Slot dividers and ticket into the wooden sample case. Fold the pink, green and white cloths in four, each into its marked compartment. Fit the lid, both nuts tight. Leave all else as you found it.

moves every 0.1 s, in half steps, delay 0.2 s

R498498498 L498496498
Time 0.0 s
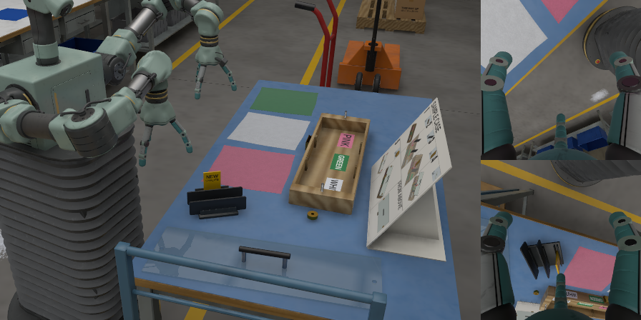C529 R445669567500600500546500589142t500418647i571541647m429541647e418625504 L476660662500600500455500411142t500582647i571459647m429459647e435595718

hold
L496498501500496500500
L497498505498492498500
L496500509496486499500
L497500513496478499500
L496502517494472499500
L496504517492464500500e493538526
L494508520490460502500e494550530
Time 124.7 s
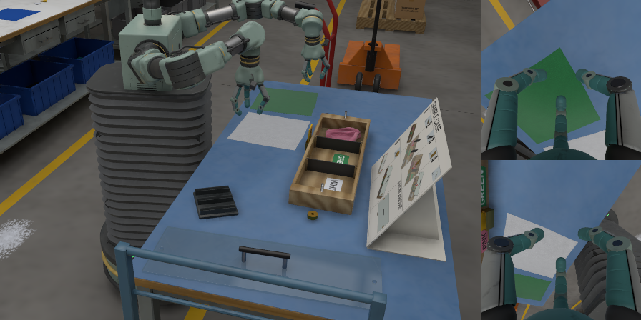C529 R510668636500600502409499542058t500463647i532519647m468518647e465615582 L578685760510599511597493477053t500535647i529483647m471483647e516622797

R553540640510516500500 L411536534463442518500
R553542640510516500500 L437528522474460514500
R553542638510516498500 L462526513485476507500
R553542638508516498500e589528605 L482530504
R553540638508516498500 L492536500498496502500
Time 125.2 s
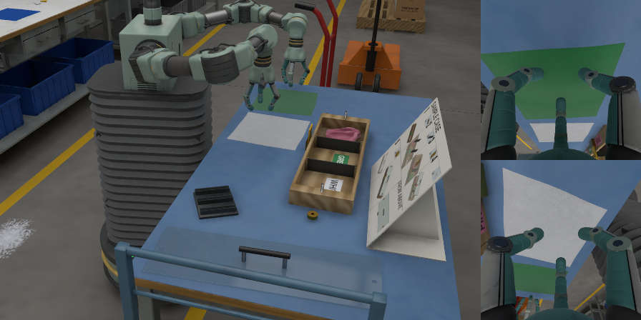C529 R522676665501600507414497551058t500463647i532519647m468518647e488619598 L558694767497599484597507522058t500537647i532482647m468482647e505633820

R553540638510516498500 L496536501
R553540638510516498500 L498532500
R553540638510514498500 L498522500
R553542636508514498500 L498514498
R551542630508514498500 L498506498
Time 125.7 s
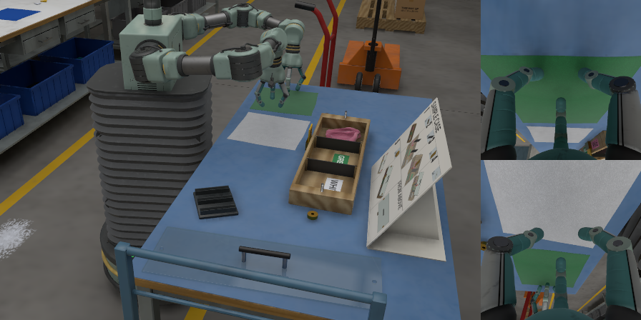C529 R534686697502599513421494561058t500463647i532519647m468518647e508627626 L556702768495598481596510527058t500537647i532482647m468482647e504639823

R547544621508514498500
R537548594508512498500
R525552566
R514550534
R505542513502502498500
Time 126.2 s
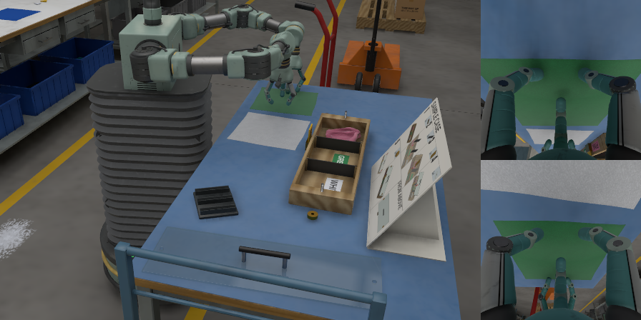C529 R544695721504598517427491568058t500463647i532519647m468518647e514634646 L556703768495598482596509526058t500537646i532481646m468482647e504639822

R500528502
R500516498 Li501501501
R497508497
hold
hold
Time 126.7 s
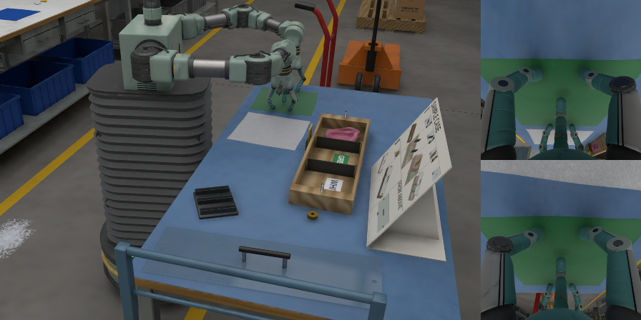C529 R546702725505598518428491569058t500463647i532519647m468518647e514640650 L556703768495598482596509527058t500537646i532481646m468482647e504639822

Rt500505500i497498500m504498500 Lt500496500i497502500m504502500
R499504494i496497500m505497500 L498506500t500495500i496502500
Rt500505500 L498506502m504502500
R498504492t500505500m505497500 L498506502t500495500i497503500m504502500
R496504493t500505500i497497500m505497500 L499506504t500495500i497503500m504502500
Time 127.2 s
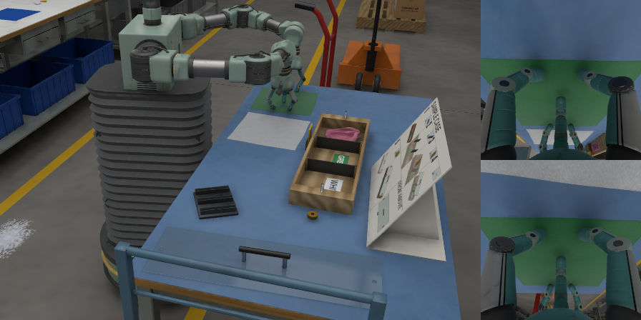C529 R546703725505598518428491569050t500467647i529518646m472516647e514640650 L557703768496598482596509527051t500534646i529482646m471484647e504639822

Rt500505500i497497500 Li497503500m504502500
R496504493t500505500i497497500m505497500 L497506505t500496500m504503500
R496504493t500505500i497497501m505497500 Lt500496500i497503500m504503500
R496504493t500505500 L497506505i498503501m504503500
R494504493t500505500i497497501m505497500 Lt500496501i498503501m504502500
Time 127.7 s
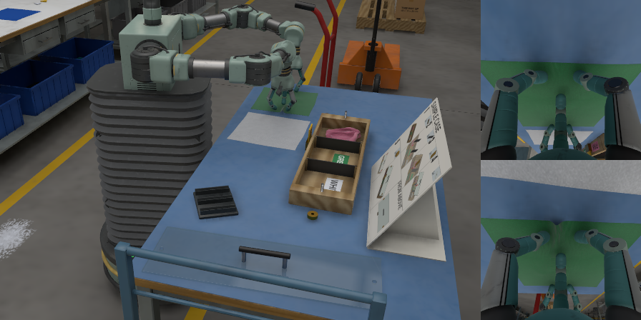C529 R546703724505598518428491569039t500474646i525516646m478513647e514640649 L557703768496598482596509526041t500529646i525484646m476486647e504639823

R496504493t500505500i497496500m505497500 L497506505t500496501i498503501m505502500
Rt500505500i497496500m505497500 Lt500496500i497503500m505502500
R498504492t500505500i497496500m505497500 L497506505t500495500i497503500m504502500
Rt500504500i497496500m505497499 L497506505t500495500i497503500m504503500
R496504493t500504501m505497500 L495506505i497503500m504503500
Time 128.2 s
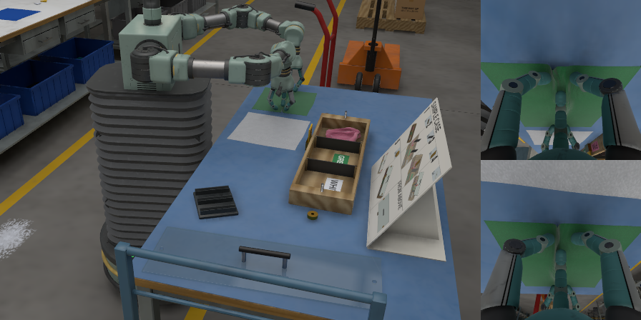C529 R545703723505598518428491569025t500481646i520514646m485509647e514640648 L557703769496598481596509526029t500523646i520487646m482490647e504639823

R496504493t500504501i498497501m505497500 L495506505t500496501i497503501m504503500
R496504493t500504500i498497501 Lt500496501i497503501m505503500
R494504493t500505500i497497501m505497500 L497506503t500496501i497503501m505502500
R496506493t500505500i497497500m505497500 L497506503t500495500i496503500m505503500
Rt500505500i497497500m505497499 L497508503t500495500i496503500m505503500
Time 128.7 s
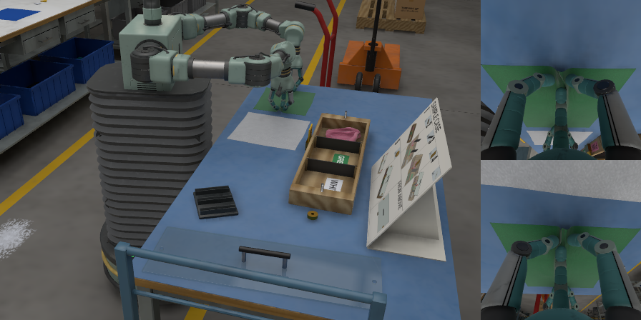C529 R545703722505598518428491569012t500488647i515510646m491505647e514640647 L557703770496598481596509526015t500516647i515490647m488493647e503639823

Rt500505500i497497500m506496499 L497506503t500495500i496503500m505503500
R497504495t500503500i497497501m505496499 Lt500496500i497503500m505503499
Rt500500499i497497500m502497498 L496506501t500495500i496503500m506504499
R495506497t500499499i496496500 Lt500495500i496504500m507504499
Rt500500499i495496499 Lt500499500i496504500m507505499
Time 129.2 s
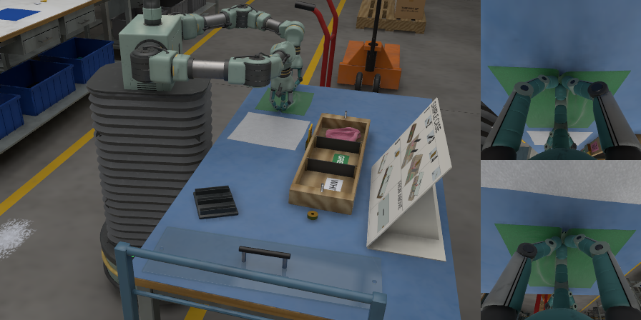C529 R545703722506598518428491569004t500492647i511508647m493506649e514640646 L558703771496598481596509526004t500510647i510493647m493495648e503639824

R497504497i496496500 L494506499i495505499m503503498
R497498495i496496500 L494500499500500502500i494505499
R497490497i495496500 L496492501t500499499i496504499
R497478497t500507497i492494495m511494494 L498482500t500486493i484510489m519512488
R497468497t500519489i478486482m526486481 L498470498t500475484i472517475m532520473
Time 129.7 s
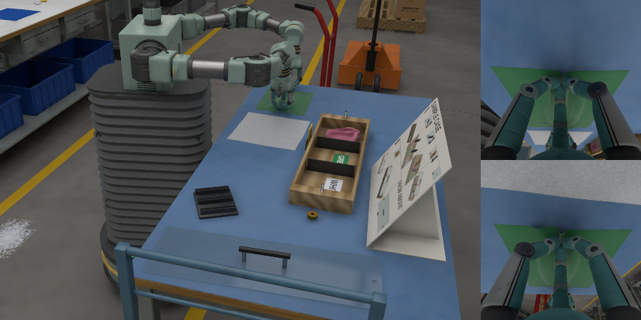C529 R545703722505598518428491569003t500491647i507506648m492504648e514640646 L557703771496598481596509526001t500511648i506495648m495496649e503639824

R497458497t500528481i468481469m535480469 L498458498t500470480i468520468m536522466
R495458497t500522486i474483477m528483477 L495456497t500476485i473517476m530518474
R497468497t500517490i480487484m522486484 L496468499t500477486i474516477m529518475
R497482497t500520488i477485481m525484480 L498482498t500474483i471518473m533520470
Rt500515492i482488486m520487486 Lt500471481i468520469m535521466
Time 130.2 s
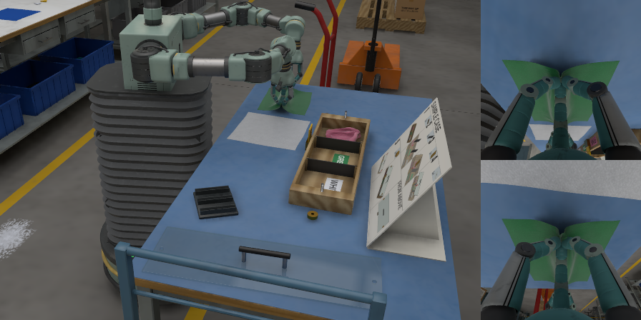C529 R545697722505598518428491569000t500492646i506506647m494504647e514636646 L557697771496598481596509526000t500510647i506495648m496497648e503636824

Lt500474483i471518473m533520470
Rt500518489i478485482m523485482 Lt500471481i468520469m535521466
Rt500521487i475483479m527483478 Lt500469478i466522465m538523461
Rt500526483i470481472m531481471 Lt500468477i464522463m539523459
Rt500528480i468479468m534479467
Rt500530478i465478464m536478463
hold
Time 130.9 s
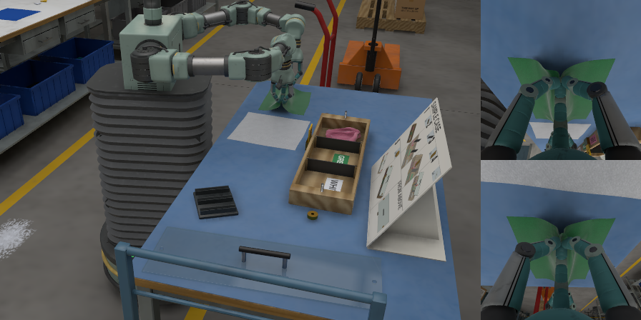C529 R545696722505598518428491569000t500492647i506506647m494504647e514635646 L557696771495598481596510526000t500510647i506495648m496497648e503635824

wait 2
R501488496 L502486500
R508476492 L510472498
R522454487 L523452493
R533438482 L537434490
R547424479 L548422487
R554420478 L558418485
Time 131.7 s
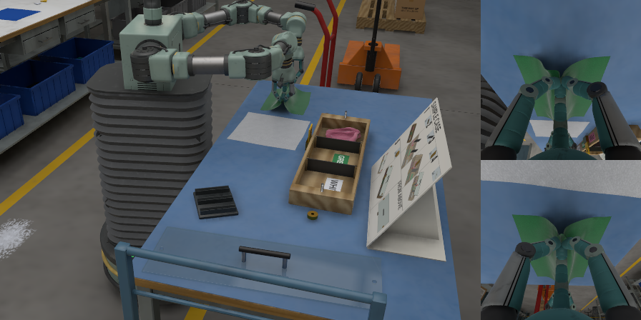C529 R547692721505598518428491569000t500492646i506506647m495505647e513631646 L560692770495598481596510526000t500510647i506495648m496497648e505632821

R563422478 L564422484
R565432478 L568430483
R559456479 L561456487
R543484482 L545484490
R508516492 L508516498
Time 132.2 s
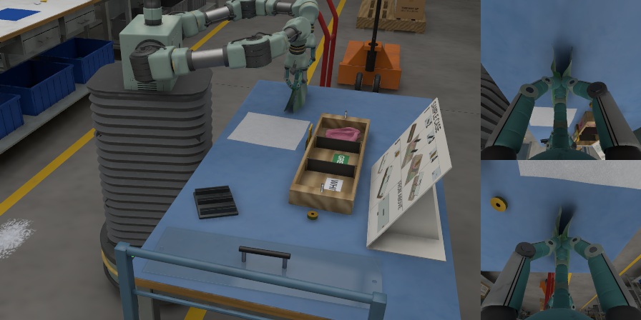C529 R558678718505598519428491569000t500492646i506506647m495505647e513624650 L571678767495598481596510526000t500510647i506495648m496497648e510624810

R474538502 L473536508
R439546511 L440546517
R419546516 L419546524
R408544518 L409546524
R405546517 L405544525
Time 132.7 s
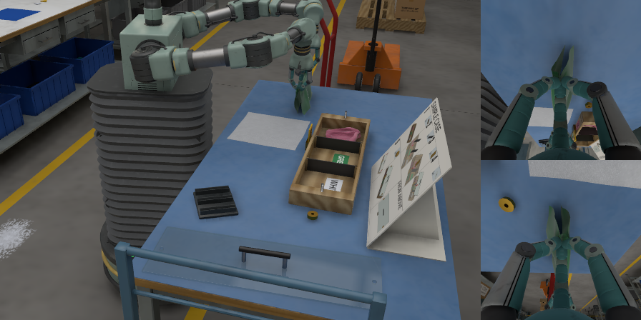C529 R560681717505598518428491569000t500492646i506506647m495505647e513625650 L572681767495598481596510526000t500510647i506495648m496497648e511626809

R405546517 L407546525
R407548516 L407546525
R406550519 L409548524
R408550518 L409548524
R410548518 L411546524
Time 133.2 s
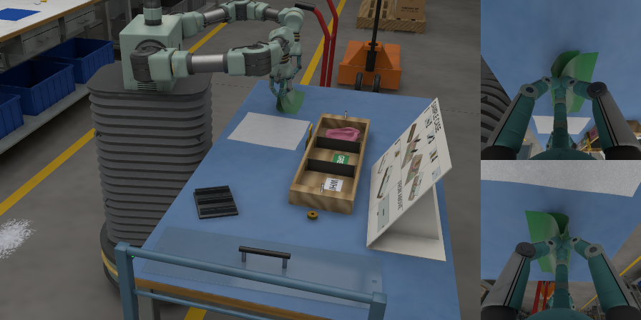C529 R541690722506598518428491569000t500492646i506506647m495505647e513631645 L554690772496598481596509526000t500510647i506495648m496497648e501632826

R413544515 L414544521
R429536512 L430534517
R446526508i466478465 L448524514i465522463
R468514503t500520486i475483477m526483476 L471512508t500478484i474517475m528517473
Rt500500496i496496493m504496493 Lt500498495i496504492m504504491
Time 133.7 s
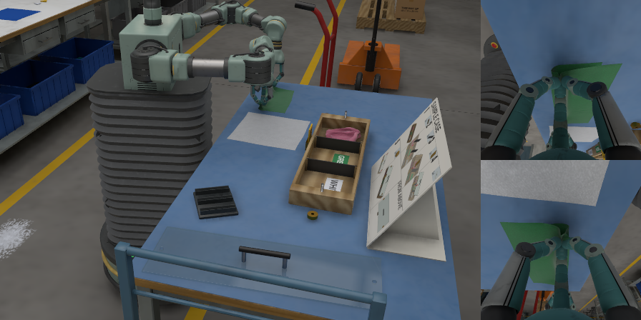C529 R524700726506598518428491569000t500492646i506506647m495505647e514638645 L537700776495598481596509526000t500510647i506495648m496497648e490638837

Rt500486500i513505499m487506499 Lt500513499i513494499m485493498
Rt500483501i516507500m483508500 Lt500515500i516493500m482491499
Rt500483502i518508502m481509502 Lt500516502i516492502m481490501
Rt500493501i508504502m490505502 Lt500506501i508496501m490494501
Rt500499500m498502501 Lm497498501
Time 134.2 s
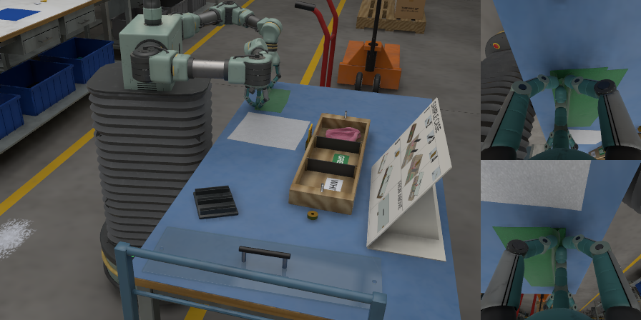C529 R520702727505598518428491569017t500482646i513508645m487508645e514639646 L533702777495598481596510526016t500519645i513492645m487493645e488639839

Rt500502500m501500500 Lt500498500
Ri499500500m502499500 Lm502501500
hold
Lm501501500
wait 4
R497498495 L497498497
L497498495
hold
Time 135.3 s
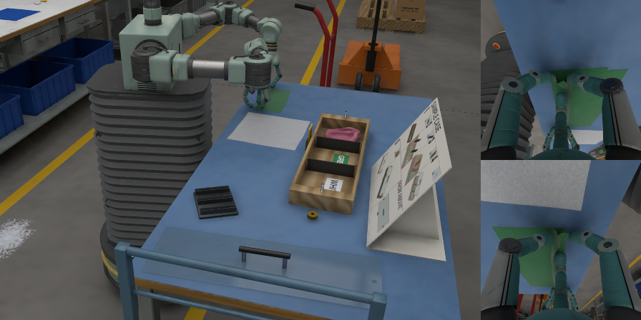C529 R520702727505598518428491569033t500476647i521512647m479512647e514639646 L533702777495598481596510526032t500524646i521488646m479488647e488639839

L497496497
hold
hold
R498486498t500492500i507504500m493504500 L498484498t500509500i507496500m492495500
R500472502500502502500t500487500i511506500m489507500 L496468499t500513500i511494500m489493500
R510456516497510505500 L489438505504500499500
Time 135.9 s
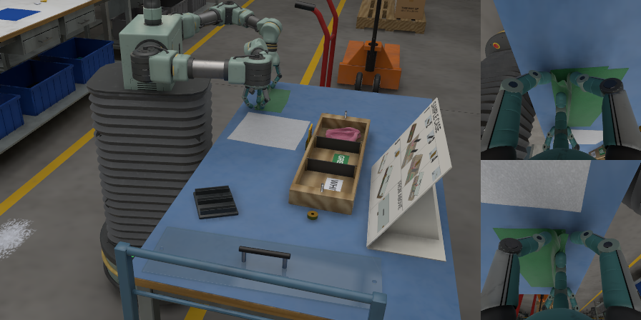C529 R520702726505598518428491569033t500476647i521512647m479512647e514639645 L533702777495598481596510526032t500524646i521488646m479488647e488639839

R520450535492520512500m493504500 L478412511508500498500t500502500i503498500m498499500
R535460564486536520500 L464392520512500497500t500501500i501499500m499499500
R548476586482550529500 L451386529516500497500
R554492597480556531500 L444386533520500496500t500501500
R551504593482554529500 L442388533520500496500m499500500
